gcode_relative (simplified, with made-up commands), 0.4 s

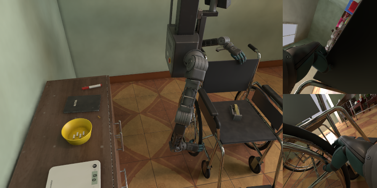R 152 -292 341, 68 64 -36, 71 -69 13, 56, tips 15 10 124, 20 84 125, 4 77 125, -13 86 121. L 488 65 845, 52 -37 -77, -5 89 -46, 8, tips 13 -34 123, 18 -55 125, 5 -59 124, -13 -66 121. Base. Camera -332 -1269 1609, 3 79 -62, 100 -4 -1

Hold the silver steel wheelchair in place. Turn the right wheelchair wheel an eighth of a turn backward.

T1 G91 G1 X-0.1 Y1.1 Z4.8 A-1.2 B-0.3 C0.0 S41.1
T2 G91 G1 X0.6 Y-2.1 Z0.3 A0.0 B0.0 C0.0 S0.0
T2 M100 (index) -0.3 1.1 -0.7
